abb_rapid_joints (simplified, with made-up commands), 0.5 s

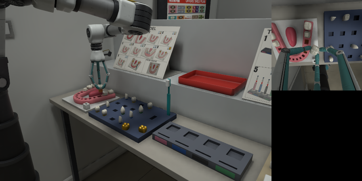R joints 66 47 -84 99 -108 82 19, 472 -173 100, -1 -1 -100, -84 -54 1, 26, tips 0 -29 199, 13 9 202, -11 9 201. Torso joints 500. Base. Camera -445 -721 466, 88 32 -36, 33 -94 -3
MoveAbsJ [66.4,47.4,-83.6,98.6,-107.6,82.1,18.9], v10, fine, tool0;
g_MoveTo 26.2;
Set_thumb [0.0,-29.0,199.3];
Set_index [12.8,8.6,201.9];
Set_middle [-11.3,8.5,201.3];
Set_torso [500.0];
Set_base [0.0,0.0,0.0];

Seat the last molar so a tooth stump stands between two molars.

MoveAbsJ [65.9,41.0,-85.9,89.6,-108.8,78.2,-3.5], v150, fine, tool0;
g_MoveTo 11.4;
Set_thumb [0.0,-22.2,197.9];
Set_index [9.8,4.7,200.8];
Set_middle [-8.3,4.7,199.8];
Set_base [0.0,0.1,0.0];
